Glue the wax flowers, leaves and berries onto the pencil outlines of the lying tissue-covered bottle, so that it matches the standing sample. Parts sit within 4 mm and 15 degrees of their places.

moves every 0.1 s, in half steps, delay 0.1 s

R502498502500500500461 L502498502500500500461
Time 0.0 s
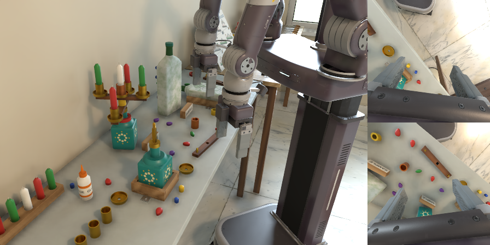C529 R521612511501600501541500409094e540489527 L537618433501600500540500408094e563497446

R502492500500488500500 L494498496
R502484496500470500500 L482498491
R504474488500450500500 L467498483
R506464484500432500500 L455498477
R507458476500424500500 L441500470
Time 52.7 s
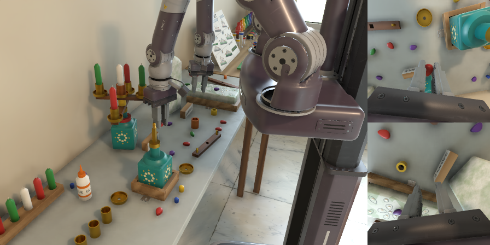C529 R518639567497600504403498476030e524512559 L488628479500600499430499428017e514510459

L510500514
L504500502
hold
hold
hold
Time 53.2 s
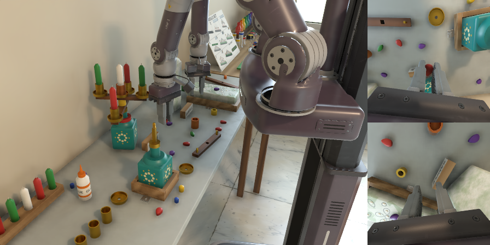C529 R517640565500600500403500474030e523513559 L489629482501600500433500426017e514510460

hold
R500498496
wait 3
B500498499
B498491496
B496482492
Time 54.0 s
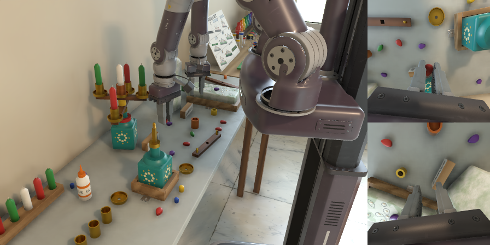C529 R517640565500600500403500475030e524513561 L489629483501600500432500426017e515510462

B494472488
B492463484
B490455481
B489449478
B487444475
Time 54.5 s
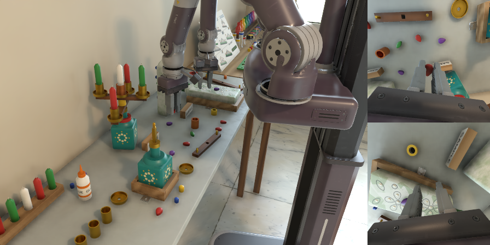C529 R530640587500600500402500480030e538513585 L497629507501600500428500430017e522510486

B486441473
B486438473
B486437473
B486439473
B487441473
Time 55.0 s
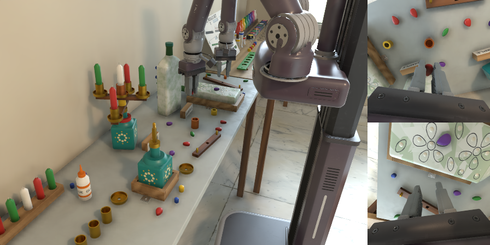C529 R555640625500600500400500490030e563513621 L514629548500600499422500438017e537510525

B488445475
B489450478
B490457481
B492465484
B494473488
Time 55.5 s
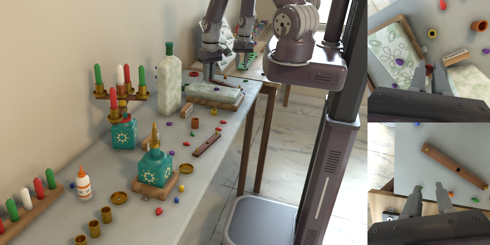C529 R579640653500600500400500499030e584513646 L532629580500600499417500445017e551510553

R500496494 B496482493
B498492497
hold
hold
hold
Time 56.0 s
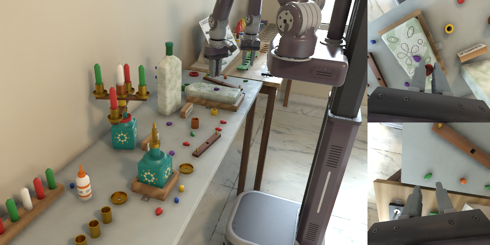C529 R584640658500600500400500501030e588513651 L536629586500600500416500446017e554510557

hold
hold
hold
hold
hold
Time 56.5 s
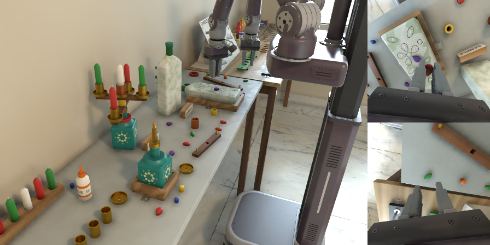C529 R585640659500600500400500501030e589513651 L536629586500600499415500447017e554510558

R482498505500498500500 L492498506
R462498515500494500500 L484500516
R441502522500490500500 L477506525
R425506528500488500500 L471514529
R421520530500488500500 L471526527502502502500
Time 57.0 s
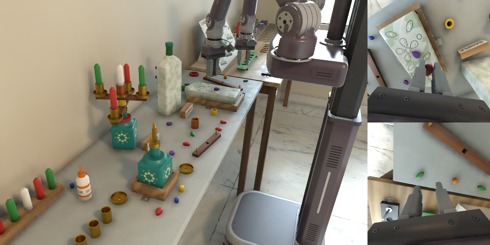C529 R575640662500600500400500495030e582515649 L532630591501600499416500446017e551514560

R425532526502488502500 L479536519
R443538520502488502500 L486536512
R464534513500492502500 L492528506
R484520504500496502500 L498514502
hold
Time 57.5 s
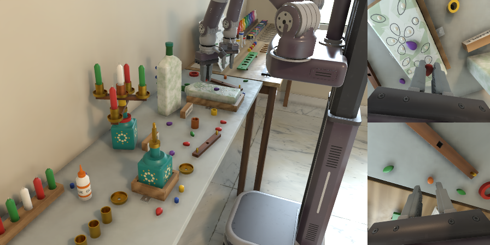C529 R559649669501600499401500486030e575527649 L527638595500600500415500447017e549523563

hold
hold
hold
hold
R502524500500500500494 L502518498
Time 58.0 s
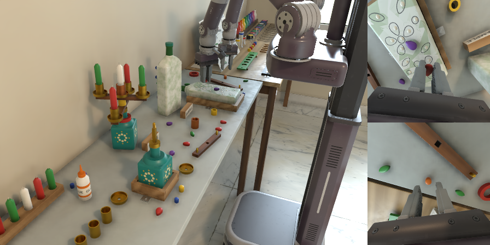C529 R559650669500600500401500486030e575527649 L527639595500600500415500447017e549523563

R502548500 L502536498
R502550500502500500500 L500538498
R502540500 L500530498
R502526498 L502520498
R502512498 L502512496
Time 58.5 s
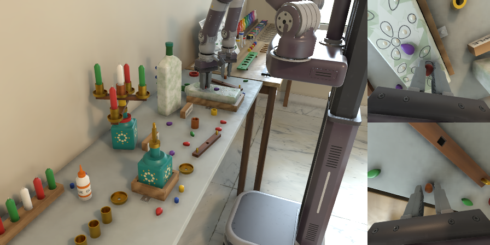C529 R559661669500600500401500486024e573537651 L527647595500600500415500447017e548530565

R502504498 L502504498
hold
hold
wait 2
R500498498500500500486 L500500498500500500510
L500500498500500500506
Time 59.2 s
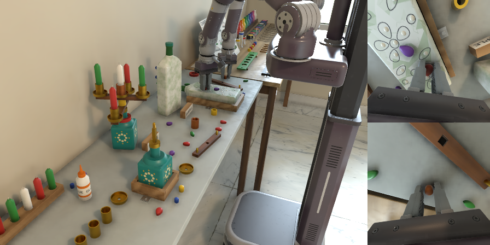C529 R559662669500600500401500486024e573538652 L527648595500600500415500447017e547531565

hold
hold
R502486498 L502486498
R502468498500500500495 L502466498
R498462492500496500500 L502458486502498500500
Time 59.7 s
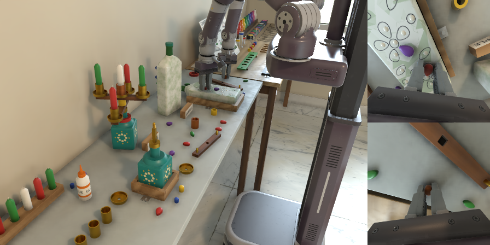C529 R559660669500600500401500486015e574535651 L527646595500600500415500447023e548528565

R495472480500492500504 L499462464502494500500
R491482470500488500500 L496470438502492500500
R489484468500484500500 L496478416502488502500
R487480462500480500500 L493484398502484504500
R487478456500478500500 L491488384504482504500
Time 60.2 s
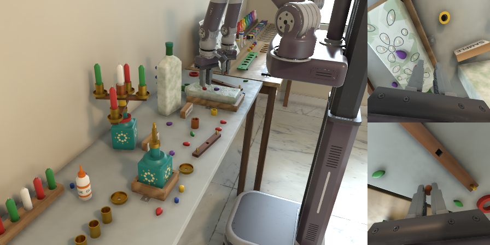C529 R557654663500600501403500475015e571529647 L526638581498600502420500441023e545516555

R485474450500472500500 L490490376504482504500
R484472444500466500500 L490492372502482506500
R484472440498464500500e487486480 L488494370502480506500e480484421
R484470438498462500500e479470461 L486496368500480506500
R486470438500462498500 L484496366500482506500
